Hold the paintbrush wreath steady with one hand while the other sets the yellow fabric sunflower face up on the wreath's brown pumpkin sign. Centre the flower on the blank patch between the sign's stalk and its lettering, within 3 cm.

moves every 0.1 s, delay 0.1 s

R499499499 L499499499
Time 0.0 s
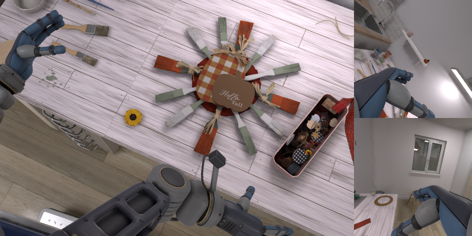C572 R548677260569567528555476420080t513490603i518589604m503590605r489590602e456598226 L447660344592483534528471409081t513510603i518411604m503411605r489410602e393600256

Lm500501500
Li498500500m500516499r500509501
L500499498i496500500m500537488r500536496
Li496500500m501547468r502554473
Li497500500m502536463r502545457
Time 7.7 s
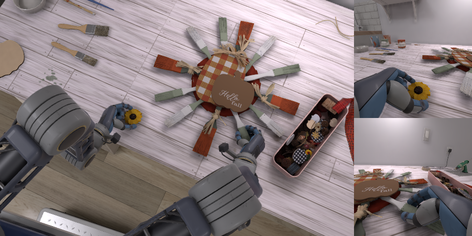C572 R557769323477571566591491541019t513523604i518555606m503554605r490549602e525663264 L471767336572567517522500403030t512490605i513433606m505463555r491466550e448656298

L509478502t501490499i501510499m500500498r500499498
L507486502t501492499i501508499m500499498
L503493501t501494499i500507499m500499499
Lt501496500i500505500m500500501r500499500
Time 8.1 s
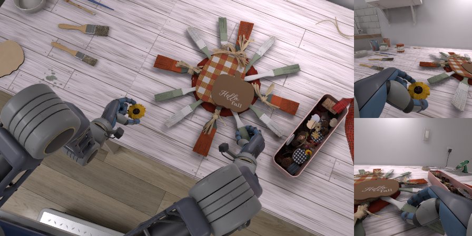C572 R557769323476571567591491541019t513523604i518555606m503554605r490549602e525663264 L475759337572567517522500403029t512489605i513433605m505462553r491465548e447649295

Lt501497500i500503500m500501503r500500502
Lt500498500i500502500m500501504r500500503
L505498501i500501500m500500504r500501503
L516495504500501499500t500499500m500500503r500501503
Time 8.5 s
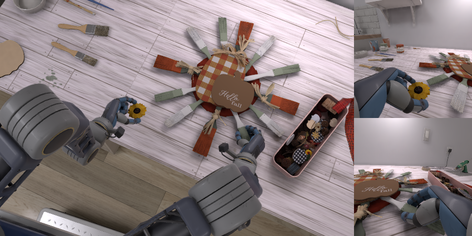C572 R557769323477571566591491541019t513523604i518555606m503554605r490549602e525663264 L475759337572567517522500403029t513490605i513433606m505463556r491465550e447649295

L529493508500503499500t500498500i500502500m500500502e505498492
L539492511500504500500t500497500i500504500
L545492513500504500500t500495499i501506499
L547493513500504500500m500500499r500499499
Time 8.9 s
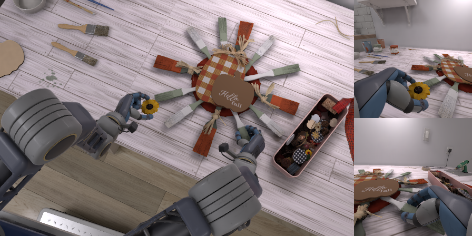C572 R557769323477571566591491541019t513523604i518555606m503554605r490549602e525663264 L489756341573567513518500402029t513490605i512433606m505463559r491466552e450649292

L548494513500504500500t500495500i501504500
L547495513501504499500t500496500i500502500
L547496513501504499500t500497500m500500501r500500501
L547497513500504500500t500498500
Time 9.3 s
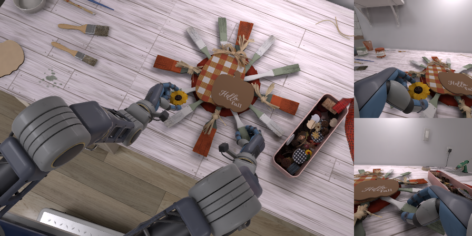C572 R557769323477571566591491541019t513523604i518555606m503554605r490549602e525663264 L511754347574566509512500401029t513489604i513433606m505463558r491465551e454654290

L547498514500504500500i500502500m500500502r500501502
L547500514500504499500
L547502513500504499500t500498500
L546505514500504499500
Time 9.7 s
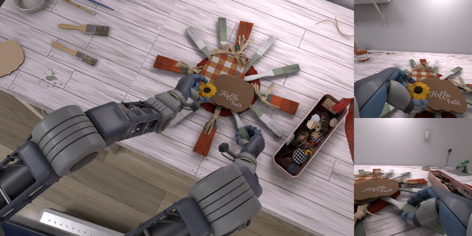C572 R557769323477571566591491541019t513523604i518555606m503554605r490549602e525663264 L532755353575566504506500400029t513489604i513433606m505463560r491466553e459666290

L540509511501503499500t500497500i500503500
L529514508
L518515505
L509513502500500500500
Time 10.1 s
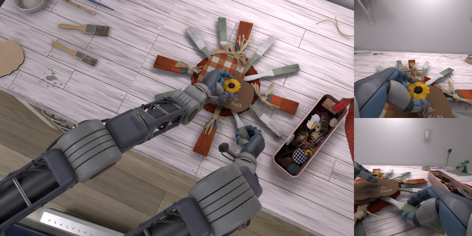C572 R557769323476571566591491541019t513523604i518555606m503554605r490549602e525663264 L548760358575566502502500400029t513489605i513433606m505463560r491466553e463684288

L502509500t500498500
L499505500
L499502500
Li500502500
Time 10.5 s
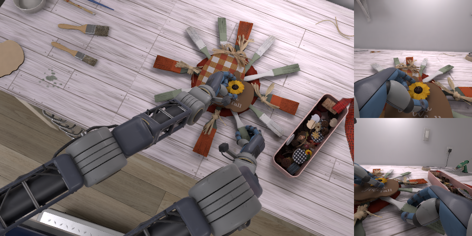C572 R557769323476571567591491541019t513523604i518555606m503554605r490549602e525663264 L550764358575566501502500400029t513490605i513433606m505463560r491466553e464688288

L499499499
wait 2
Lt500499500i500501500
Lt500501500i500501500
Lt500502500i500498500
Lt500504500i500495500
Lt500511500i500488500m500500501
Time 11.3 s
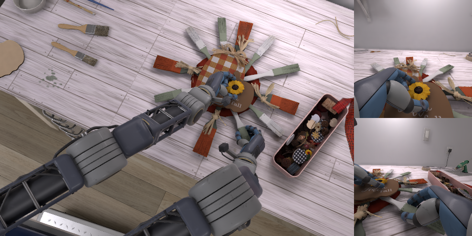C572 R557769323476571566591491541019t513523604i518555606m503554605r490549602e525663264 L550764358575566502502500400032t513492605i513431606m505463560r491466553e464688288

Lm500500502r500500501
Li500494499r500500502
Lt500502500
L499495499m500500501
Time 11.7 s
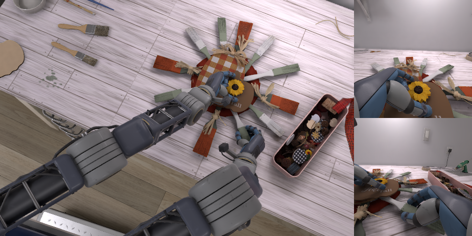C572 R557769323476571566591491541019t513523604i518555606m503554605r490549602e525663264 L550764358575566502502500400046t513501605i513421605m505463562r491466555e464688288

L498490499t500499500
L495482500
L490473500
L482468500
